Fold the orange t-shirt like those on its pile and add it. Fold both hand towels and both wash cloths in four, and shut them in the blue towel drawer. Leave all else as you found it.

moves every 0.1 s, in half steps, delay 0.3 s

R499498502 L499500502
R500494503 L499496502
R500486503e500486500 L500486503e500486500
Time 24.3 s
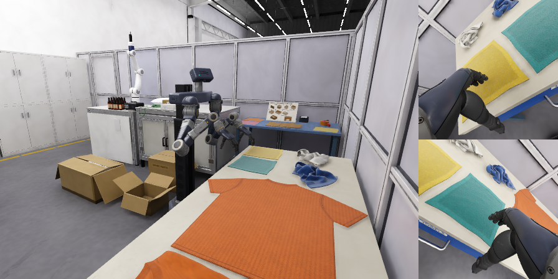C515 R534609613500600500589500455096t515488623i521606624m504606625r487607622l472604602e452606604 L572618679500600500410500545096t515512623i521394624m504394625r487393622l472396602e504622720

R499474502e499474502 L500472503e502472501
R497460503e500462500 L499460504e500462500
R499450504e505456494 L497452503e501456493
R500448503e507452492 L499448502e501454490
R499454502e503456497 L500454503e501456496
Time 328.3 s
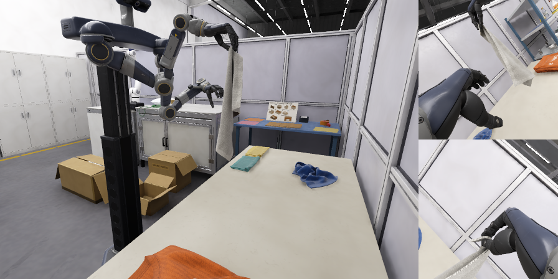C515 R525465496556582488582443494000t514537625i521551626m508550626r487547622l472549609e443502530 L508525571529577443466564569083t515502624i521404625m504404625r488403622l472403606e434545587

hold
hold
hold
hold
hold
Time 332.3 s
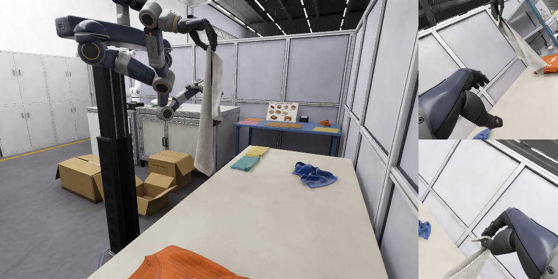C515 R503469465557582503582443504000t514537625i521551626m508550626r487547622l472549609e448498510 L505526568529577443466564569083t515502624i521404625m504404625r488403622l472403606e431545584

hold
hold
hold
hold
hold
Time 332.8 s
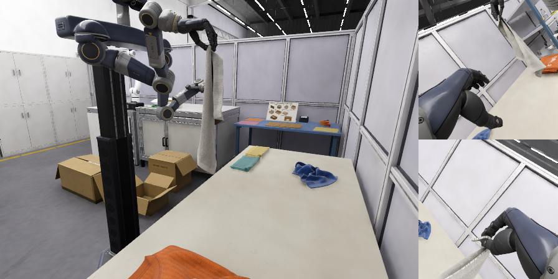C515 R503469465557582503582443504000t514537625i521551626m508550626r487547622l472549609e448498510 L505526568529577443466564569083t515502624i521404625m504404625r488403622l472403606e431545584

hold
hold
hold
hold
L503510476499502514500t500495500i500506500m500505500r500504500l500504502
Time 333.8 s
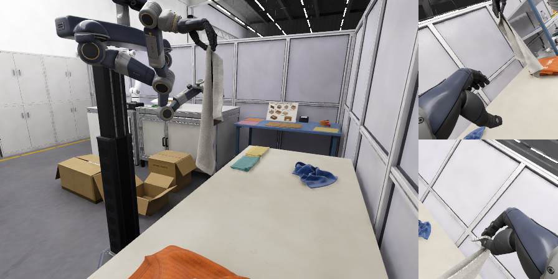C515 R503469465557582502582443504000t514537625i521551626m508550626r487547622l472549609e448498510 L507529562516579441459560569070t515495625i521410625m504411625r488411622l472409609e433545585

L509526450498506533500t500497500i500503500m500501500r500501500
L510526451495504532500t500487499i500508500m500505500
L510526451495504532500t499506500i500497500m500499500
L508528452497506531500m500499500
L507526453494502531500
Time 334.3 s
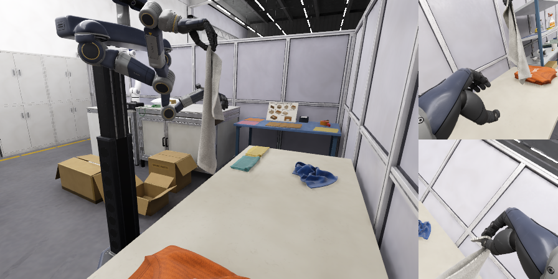C515 R503469465557582502582443504000t514537625i521551626m508550626r487547622l472549609e448498510 L510537547487577438446547570055t515487625i521417626m504415625r488414622l472412609e438545586

L506526456490496533500
L506526456489494531500
L504526457489492531500
L505526459489492531500
L503526460489492531500
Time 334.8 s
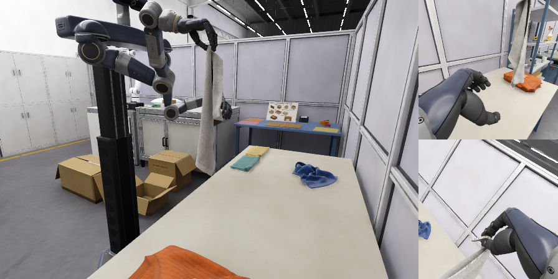C515 R503469465557582503582443504000t514537625i521551626m508550626r487547622l472549609e448498510 L512544534463565433434533568062t514491625i521415626m504414625r488414622l472412610e442544586

L503526460489492531500
L502526458488492532500
L503524460488492532500
L502524462489492531500
L501524463489492531500
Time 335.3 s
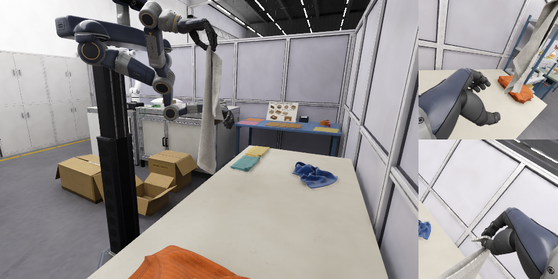C515 R503469465557582502582443504000t514537625i521551626m508550626r487547622l472549609e448498510 L513551523451544425422518560062t514491625i521414626m504414625r488414622l472412610e442544585

L500522466490492528500
L498514479493496517500
hold
hold
hold
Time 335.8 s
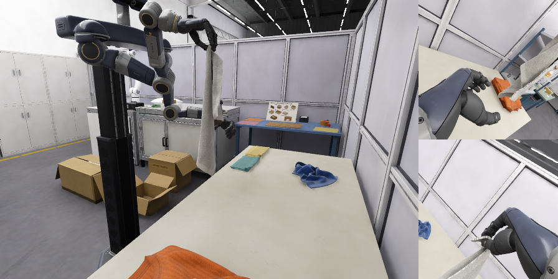C515 R503469465557582503582443504000t514537625i521551626m508550626r487547622l472549609e448498510 L514557512447522418416501554062t514491625i521414626m504414625r488414622l472412610e443544584

hold
hold
hold
hold
hold
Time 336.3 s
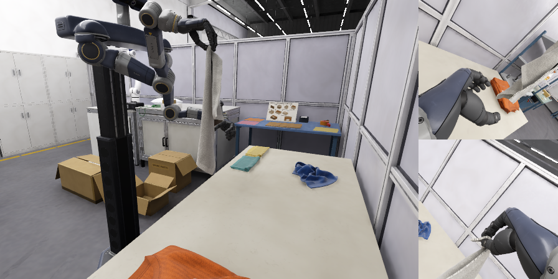C515 R503469465557582503582443504000t514537625i521551626m508550626r487547622l472549609e448498510 L514557512447521418416500554062t514491625i521414626m504414625r488414622l472412610e443544584

hold
hold
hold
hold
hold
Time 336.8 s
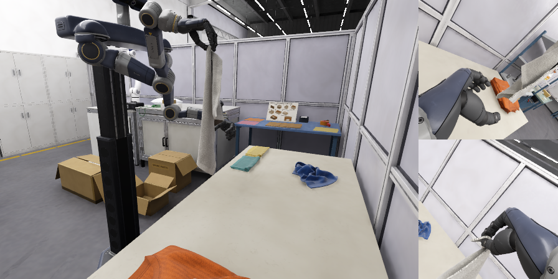C515 R503469465557582503582443504000t514537625i521551626m508550626r487547622l472549609e448498510 L514557512447521418416500554062t514491625i521414626m504414625r488414622l472412610e443544584

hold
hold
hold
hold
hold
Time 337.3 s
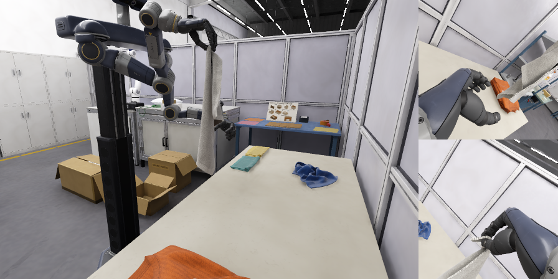C515 R503469465557582503582443504000t514537625i521551626m508550626r487547622l472549609e448498510 L514557512447521418416500554062t514491625i521414626m504414625r488414622l472412610e443544584

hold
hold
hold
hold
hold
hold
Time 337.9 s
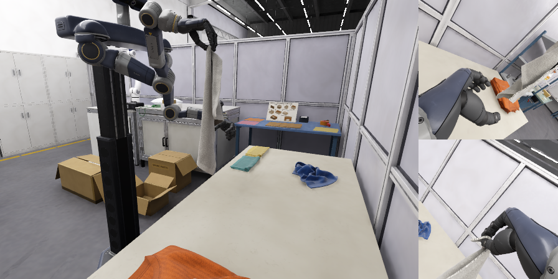C515 R503469465557582503582443504000t514537625i521551626m508550626r487547622l472549609e448498510 L514557512447521418416500554062t514491625i521414626m504414625r488414622l472412610e443544584

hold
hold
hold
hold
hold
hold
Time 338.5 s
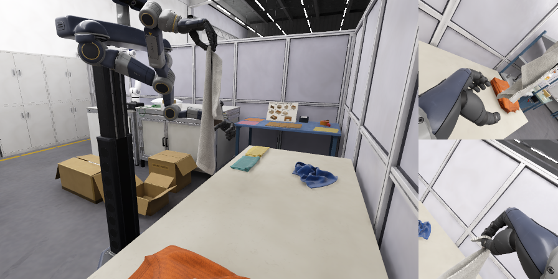C515 R503469465557582503582443504000t514537625i521551626m508550626r487547622l472549609e448498510 L514557512447521418416500554062t514491625i521414626m504414625r488414622l472412610e443544584

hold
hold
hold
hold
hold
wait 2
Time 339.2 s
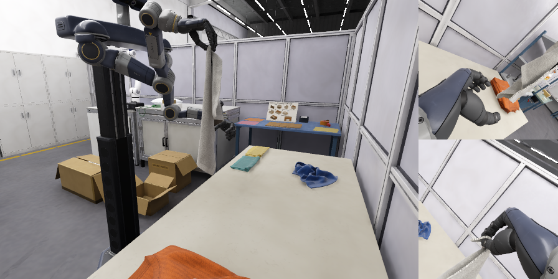C515 R503469465557582503582443504000t514537625i521551626m508550626r487547622l472549609e448498510 L514557512447521418416500554062t514491625i521414626m504414625r488414622l472412610e443544584

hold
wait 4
L495498496
L489494479
L478492460
L472492449
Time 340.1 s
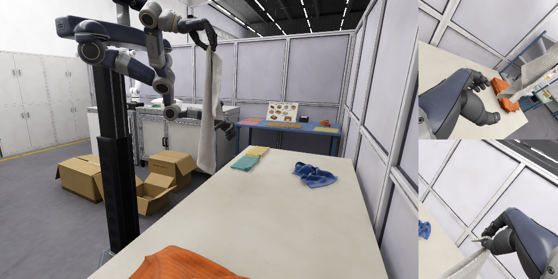C515 R503469465557582503582443504000t514537625i521551626m508550626r487547622l472549609e448498510 L514557512447521418416500554062t514491625i521414626m504414625r488414622l472412610e443544584

L472494449
L473494451
L473494451
L473496451
L473496451
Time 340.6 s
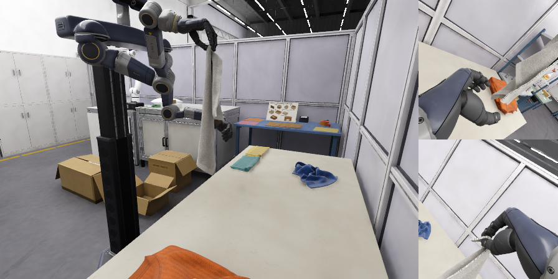C515 R503469465557582503582443504000t514537625i521551626m508550626r487547622l472549609e448498510 L508556499447521418416500554062t514491625i521414626m504414625r488414622l472412610e441544583

L473496451
L475496454
L483496473
L493498490
hold
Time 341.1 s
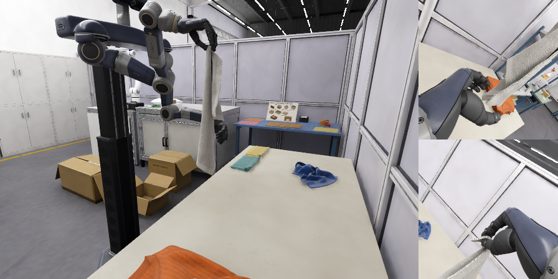C515 R503469465557582503582443504000t514537625i521551626m508550626r487547622l472549609e448498510 L502555486447521418416500554062t514491625i521414626m504414625r488414622l472412610e440545582

hold
hold
hold
hold
L498498501
hold
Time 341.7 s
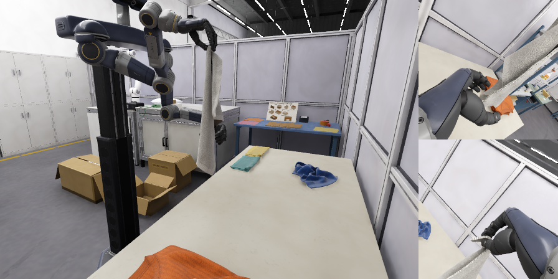C515 R503469465557582503582443504000t514537625i521551626m508550626r487547622l472549609e448498510 L501555485447521418416500554062t514491625i521414626m504414625r488414622l472412610e440545582

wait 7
Lt501499500m500502500r500501500
Lt501496500i500504500m500505500r500505500l500504500
hold
Lt500496500i500504500m500505500r500505500
Lt500496500i500504500m500505500r500505500l500503499
Li500505500m500505500r500505500l500503500
Lt500496500i500505500m500505500r500505500l500504500
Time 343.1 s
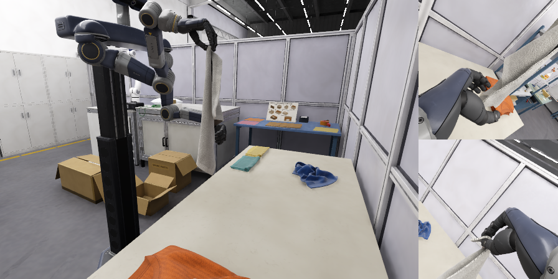C515 R503469465557582503582443504000t514537625i521551626m508549626r487547622l472549609e448498510 L501555485447521418416500554054t515488625i521418626m504419625r488419622l472416610e440544582

Lt500496500i500505500m500505500r500505500l500505500
Lt500496500i500506500m500505500r500505500
Lt500495500i500506500m500505500r500506500l500504500
Lt500495500i500506500m500505500r500506500l500505500
Lt500495500i500506500m500505500r500506500l500505500
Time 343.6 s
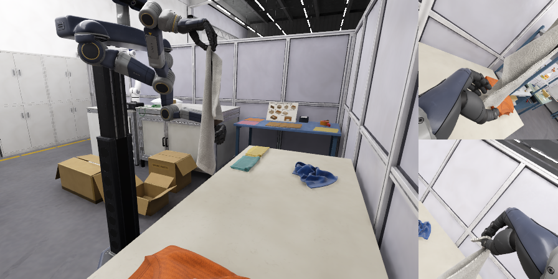C515 R503469465557582503582443504000t514537625i521551626m508549626r487547622l472549609e448498510 L501555485447521418416500554040t515482625i521426626m504428625r488427622l472423609e440544582

Lt500495500i500506500m500505500r500506500l500505500
Lt500495500i500507500m500505500r500506500l500505500
Lt500494500i500507500m500505500r500506500l500505500
Lt499494500i500507500m500505500r500506500l500505500
Lt499494500i500507500m500505500r500506500l500506500
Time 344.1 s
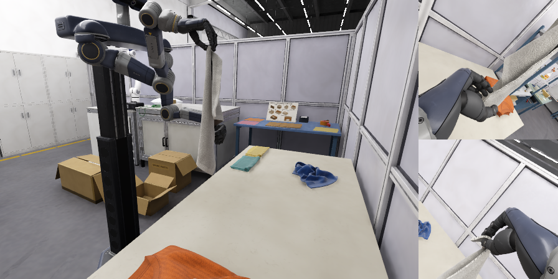C515 R503469465557582503582443504000t514537625i521551626m508549626r487547622l472549609e448498510 L501555485447521418416500554024t516475625i521436626m504435625r488436622l472430609e440544582

Lt500494500i500507500m500505500r500506500l501506500
Lt500494500i500507500m500505500r500506500l501506500
Lt500494500i500507499m500505500r500506500l500506500
Lt500494500i500507498m500505500r500506499l500505500
Lt500493499m500505500r500506499l500505500
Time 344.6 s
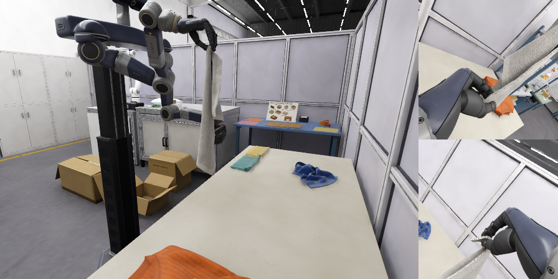C515 R503469465557582503582443504000t514537625i521551626m508549626r487547622l472549609e448498510 L501555485447521418416500554006t515466625i521446626m504443625r488446622l473439609e440544582

Lt500492499m500506499l500506500
Lt500495499i500503499m500506499r500502500l500506500
Lt501485495i499508497m500504498l500505500
Lt503471488i498516494m501507496
Lt505459479i497523489m501510494
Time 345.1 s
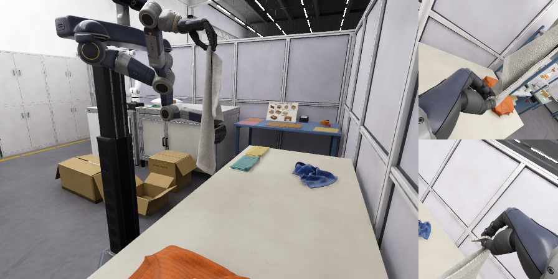C515 R503469465557582503582443504000t514537625i521551626m508549626r487547622l472549609e448498510 L501555485447521418416500554001t515464626i522447626m504449626r488453621l472448610e440544582

Lt505458478i497524489m501511494
hold
hold
Lt505458477
hold
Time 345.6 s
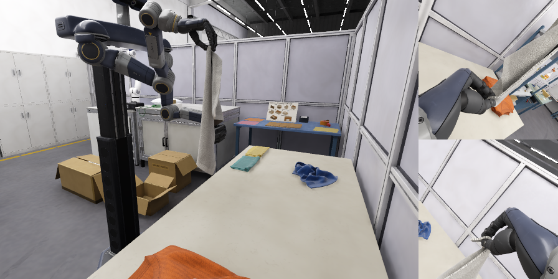C515 R503469465557582503582443504000t514537625i521551626m508549626r487547622l472549609e448498510 L501555485447521418416500554000t515463626i521448626m506450625r488453621l472451610e440544582

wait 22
R495502498 L498498505502500499500
R484520484501502502500 L511490528509500491500
R474540469505502504500 L523482551515500481500
R469550464506502506500e495518487 L527478558517502477500
R470552466506504506500 L526478556519502476500
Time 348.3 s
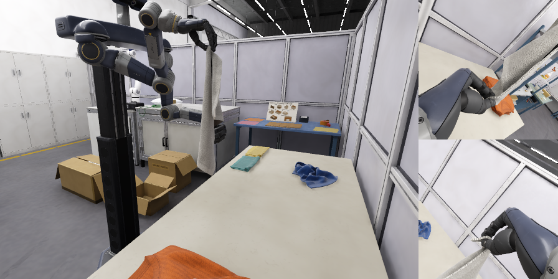C515 R502471464557582502582443503000t514537625i521551626m508549626r487547622l472549609e447500509 L502554487448524418416501554000t515463625i521448626m506450625r488453621l472451610e440545583

R472554470506504506500 L527476554518502474500
R472554474506502506500 L523474551516504475500i497524488
R475554479504502507500 L520472546517502477500
R479556482505504509500 L520472541517500477500
R479558486505506509500e481528508 L517472541517498477500
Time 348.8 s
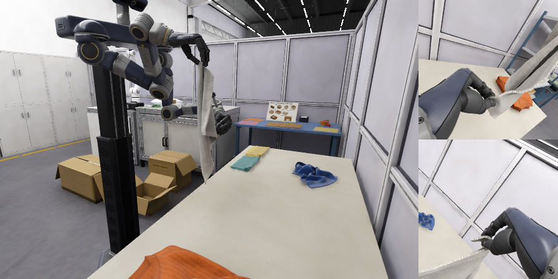C515 R495486455552585506585448498000t514537625i521551626m508549626r487547622l472549609e445506506 L510549503455549425418511556000t515463625i521448626m506450625r488453621l472451610e441544583

R480558488504508507500 L516470539514496476500
R482558492505506509500 L515468535514496476500
R483560493505506509500 L514468534514496476500
R483562493507508508500 L512468530514498476500
R483564493507508508500e472528515 L513466529514496476500
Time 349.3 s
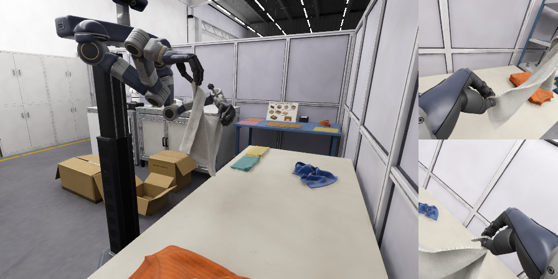C515 R490502451546589507589455491000t514536625i521551626m508550626r487547622l472549609e439515507 L517542514470568433420520556000t516463625i522448626m506450625r488453621l472451610e443544584

R484564495504506507500e472526515 L513464527513496477500
R483564498504506507500e467528515 L511464524513496477500
R484566500505506509500e463528516 L509462520514496476500
R488562502505506509500e465524515 L507464517514496479500
R491540500e479514511 L503478510509498486500
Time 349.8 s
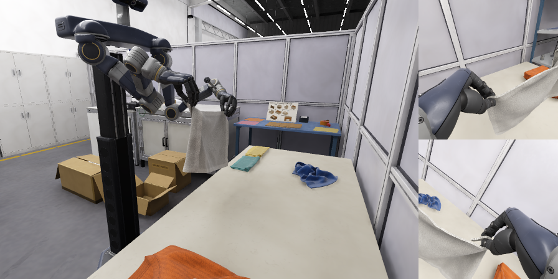C515 R486520450540591509591462483000t514536625i521551626m508550626r487547622l472549609e431523511 L521534522489581442423530557000t516462625i522448626m506450625r488453621l472451610e446544584

Re495504503 L500492504
hold
hold
hold
R496498500
